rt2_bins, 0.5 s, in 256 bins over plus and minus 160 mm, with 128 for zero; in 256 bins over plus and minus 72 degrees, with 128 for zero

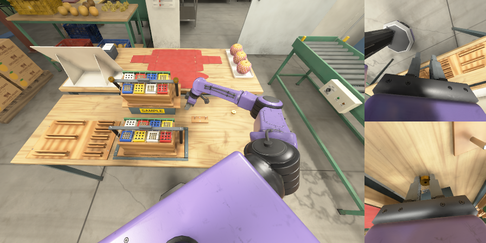R 570 -349 15, 22 22 -95, -72 70 0, 25. L 310 384 322, 0 0 -100, 94 35 0, 26. Base. Head -31 57. Camera 111 -36 664, 47 -28 -83, -51 -86 0

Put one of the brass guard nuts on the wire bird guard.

0 123 123 163 128 128 128 255 128 128 128 128 128 128 185 128 128 128 128 128
